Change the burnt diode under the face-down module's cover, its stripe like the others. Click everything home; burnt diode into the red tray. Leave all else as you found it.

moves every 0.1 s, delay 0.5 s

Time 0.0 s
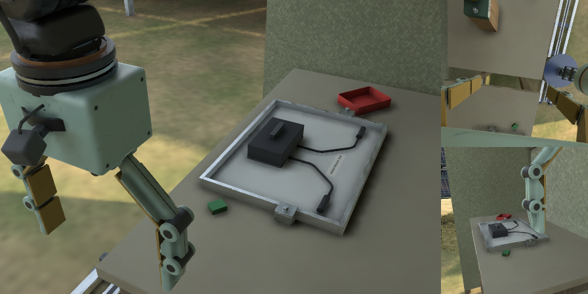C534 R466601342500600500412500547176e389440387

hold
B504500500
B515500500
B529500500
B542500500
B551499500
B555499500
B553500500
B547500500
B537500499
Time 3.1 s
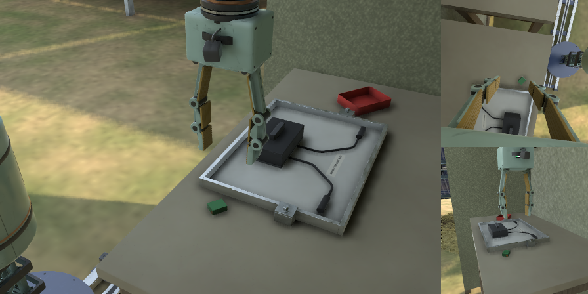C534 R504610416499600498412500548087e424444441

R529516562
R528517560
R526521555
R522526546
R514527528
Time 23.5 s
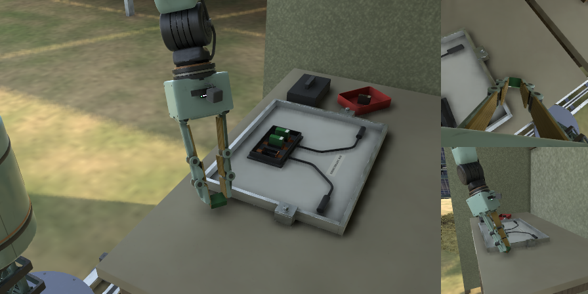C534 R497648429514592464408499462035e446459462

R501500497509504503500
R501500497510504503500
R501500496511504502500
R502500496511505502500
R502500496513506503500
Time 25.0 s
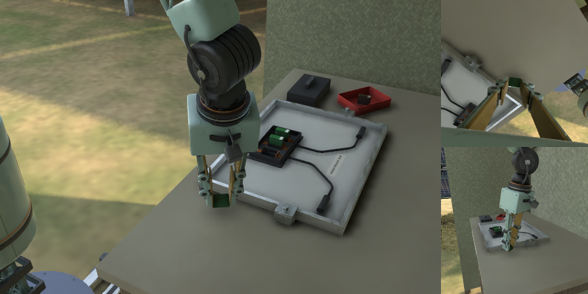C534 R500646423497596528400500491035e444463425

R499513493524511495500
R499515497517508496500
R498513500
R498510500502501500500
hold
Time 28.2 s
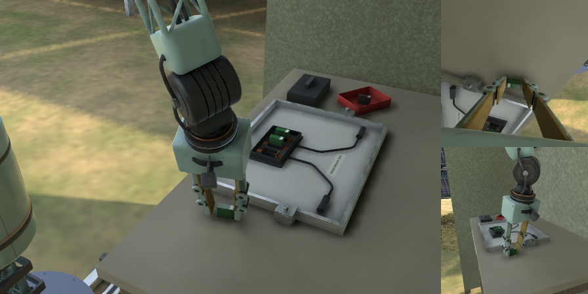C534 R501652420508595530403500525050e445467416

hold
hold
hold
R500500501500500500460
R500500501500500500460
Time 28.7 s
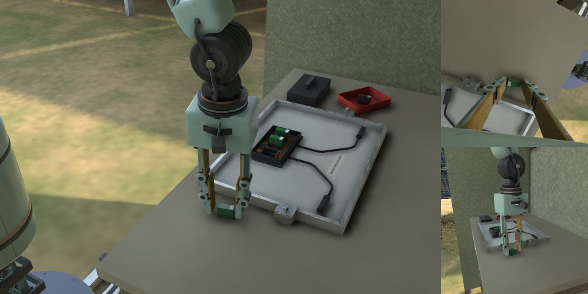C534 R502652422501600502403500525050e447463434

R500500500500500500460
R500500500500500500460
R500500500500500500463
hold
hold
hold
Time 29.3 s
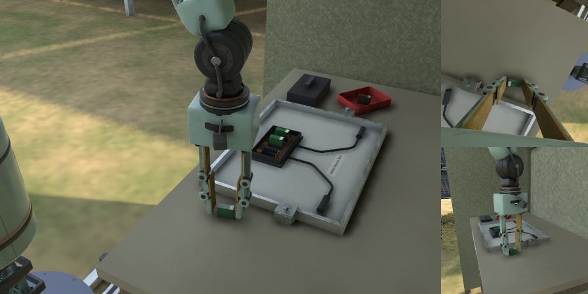C534 R502652422500600500403500525049e448463436

R500489500
R501476502
R505466512500501500500
R513465523500503500500
R520472538500505501500
R526482549500506501500
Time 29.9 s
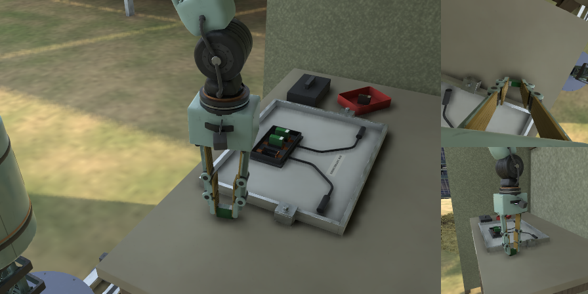C534 R502652422500600500403500525035e448463436

R530493555500507500500
R530498556501507500500
R530501557502507499500
R529504556502508499500
R527508553502507499500
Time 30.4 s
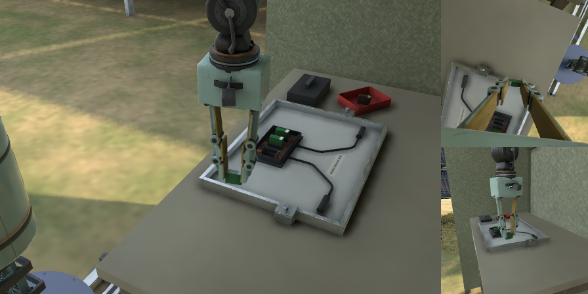C534 R507636432500600500404501529035e440455444

R524513547502506499500
R517520532502504498500
R509524517502502498500
R504521506
R501515501
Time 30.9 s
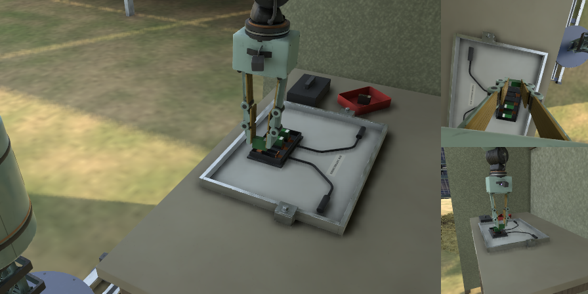C534 R523634461499600498409500542035e447460463

R500507499
hold
hold
hold
R500502500500501500500
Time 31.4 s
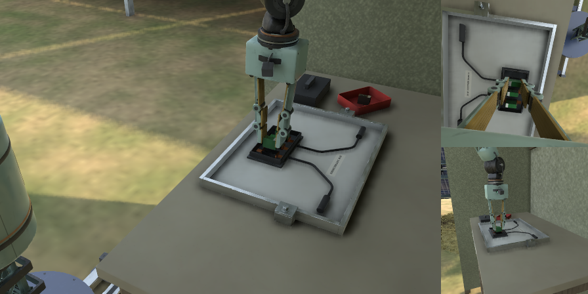C534 R531645477499600499412500548035e456469471

R500504500
R500505500
R500505500
R500506499
R500508500
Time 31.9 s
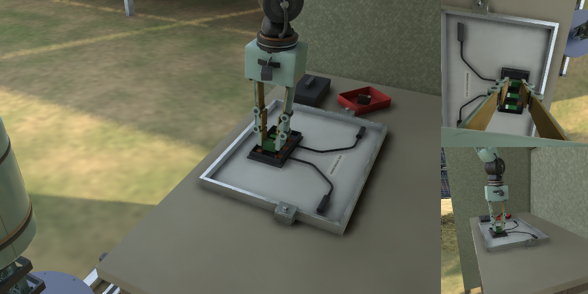C534 R531646476500600500412500548035e457469471

R500510500
R500513500
R500514499
R500513499
hold
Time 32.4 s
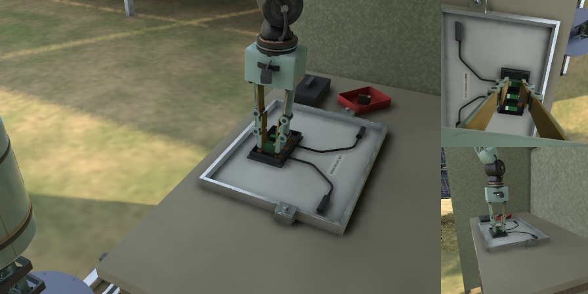C534 R531647476500600500413500549035e458470471

hold
R500506500
R500500500
R500499499
hold
hold
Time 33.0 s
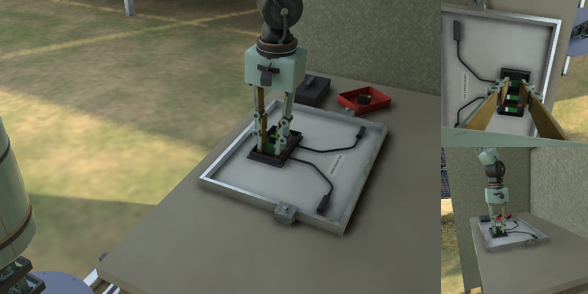C534 R531649476500600500413500549035e459471471

R500500500
hold
hold
hold
R500500500500500500513
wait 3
R500495500
R500482500
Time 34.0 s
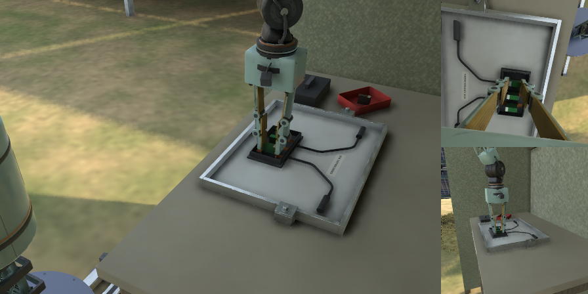C534 R531649476500600500413500549035e459471471

R502469505500500500492
R507462517
R514465532
R522475548
R527487559
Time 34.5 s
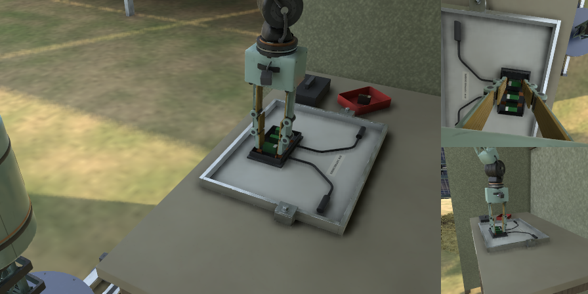C534 R531647476500600500413500549048e458471471

R529496564
R529500565
R530501565
R529502565
R529502565
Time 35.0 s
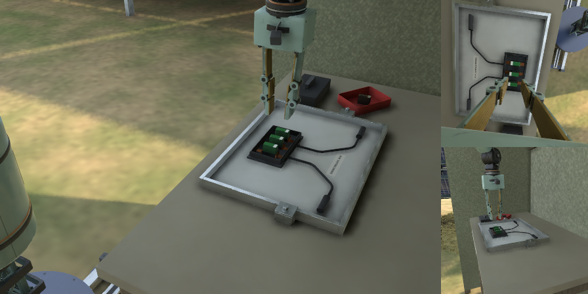C534 R538630492500600500413500549040e452465478

R529502565
R529504564
R528507562
R525513556
R520519543
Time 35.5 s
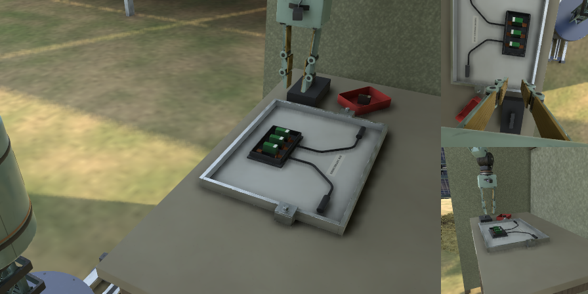C534 R552629523499600498413500549040e460478497

R512522524
R505520509
R501513502
R500506501
hold
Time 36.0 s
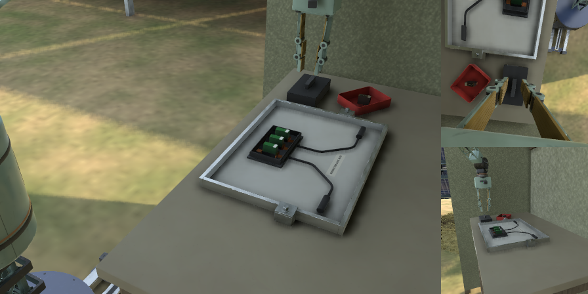C534 R568633558498600498413500549040e469498516

hold
hold
R500509500
R500516500500499500500
R500517501
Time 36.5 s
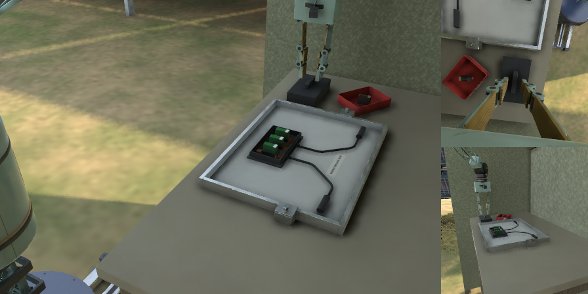C534 R570640562500600499413500549040e472506520

R500510501
R500504500
hold
R500500500
R500500501500500500460
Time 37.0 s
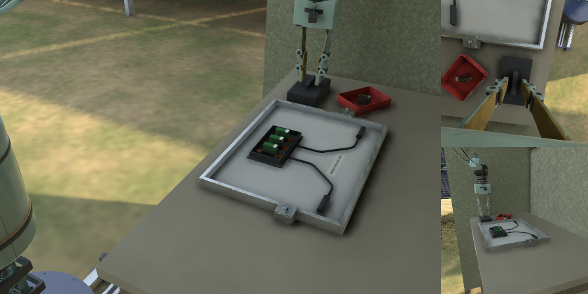C534 R570644562500600500412500548040e473507520

hold
R500500500
hold
hold
hold
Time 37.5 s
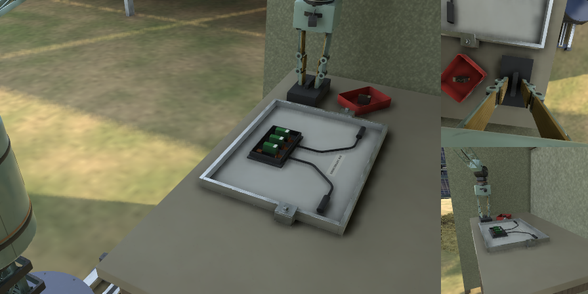C534 R570646563500600500412500548040e473508520

hold
hold
hold
hold
R500487500
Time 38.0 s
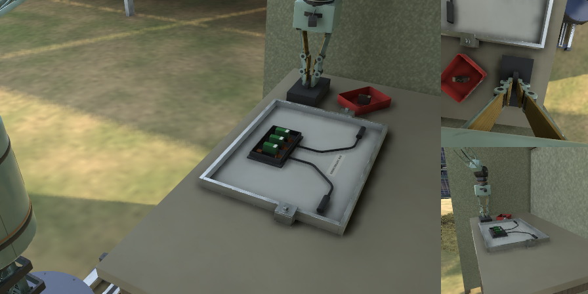C534 R570646563500600500412500548013e473509520

R499473498
R495461490
R491461479
R483468462
R477479447
R474491438
R473496437
R472499437
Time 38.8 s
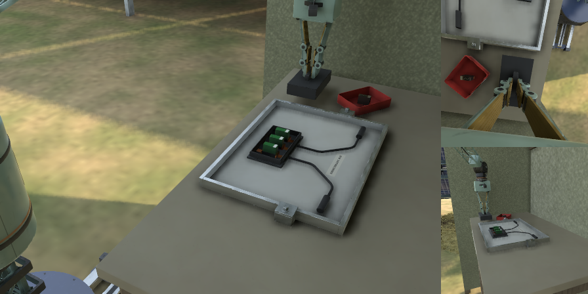C534 R569636561501600500412501548013e470502519

R472500437
R472500436
R473501437
R473504437
R474510441
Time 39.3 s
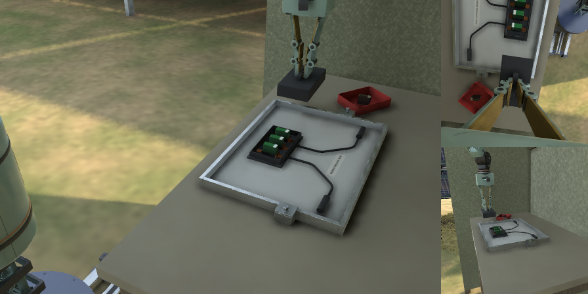C534 R557626533502600501412501548013e460480501

R481519454
R488526470
R494524485
R498516495
R500508500
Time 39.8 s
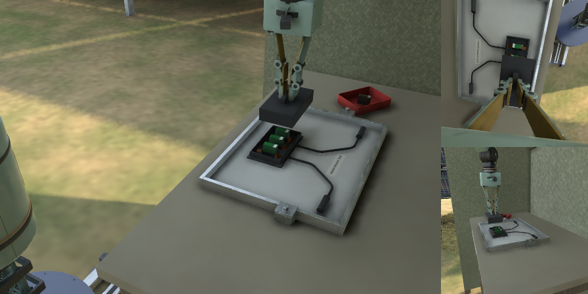C534 R542627499502600501412501548013e452466482

hold
hold
hold
R501502500
R501504500500501500500
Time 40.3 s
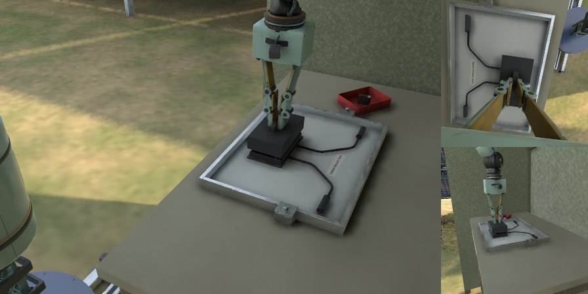C534 R535637485500600500412500548013e455467475

R501505500
R500506500
R500507500
R500508500
R500508500
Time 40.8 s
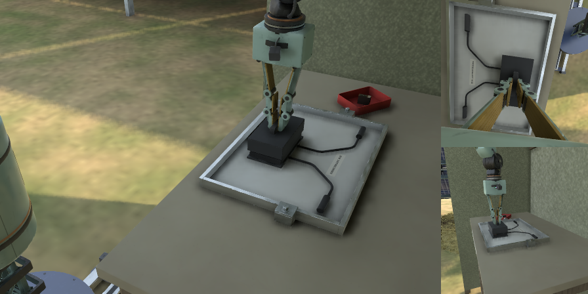C534 R536638485500600500412500548013e455468476

R500509500
R500509500
R501512500
hold
hold
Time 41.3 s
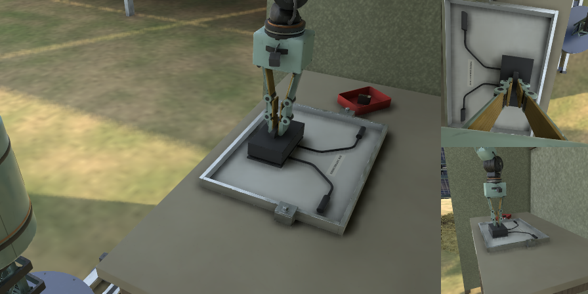C534 R536642485500600500413500549013e457470476

R501506500
R501500500
R501499500
hold
hold
R500500500
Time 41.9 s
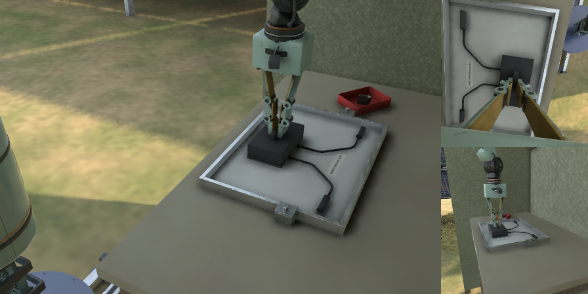C534 R536643485500600500413500549013e458471476

hold
hold
hold
R500500500500500500517
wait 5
R500495500500500500540
R500481500500500500540
R500465500500500500540
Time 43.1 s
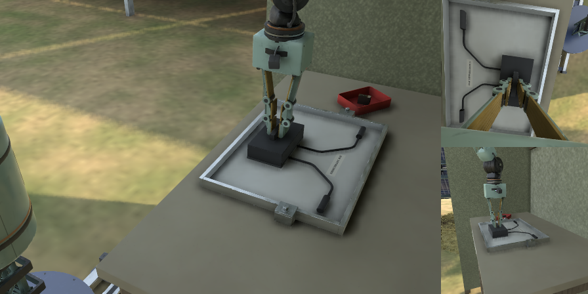C534 R536643485500600500413500549018e458470476

R500451500500500500527
R501450500
R501461500
R501477500
R500491500
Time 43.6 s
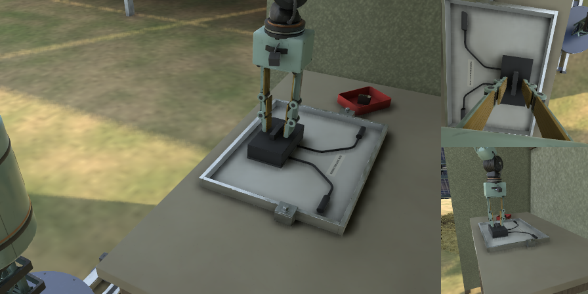C534 R536640485500600500413500549053e456469476

hold
hold
hold
hold
hold
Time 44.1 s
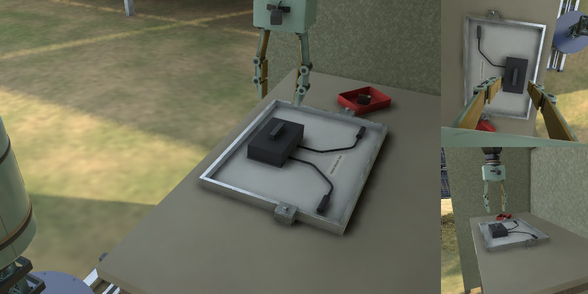C534 R536619485501600500413501549080e445458475

hold
hold
hold
hold
hold
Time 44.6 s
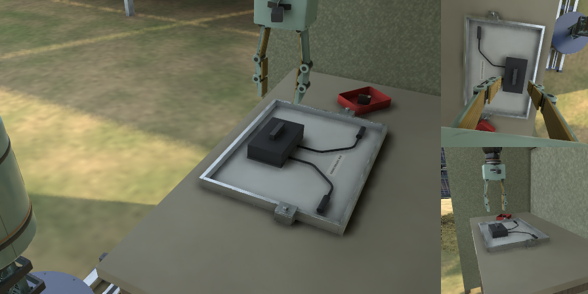C534 R536618485500600500413500549080e445458475

hold
hold
hold
hold
hold
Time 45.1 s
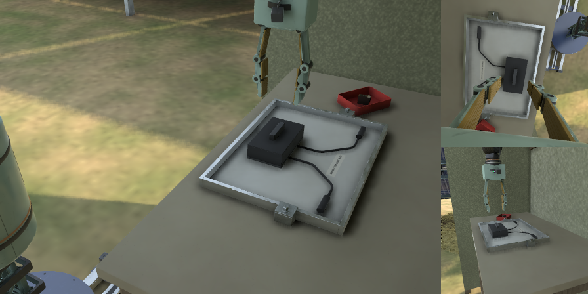C534 R536618485500600500413500549080e445458475

done
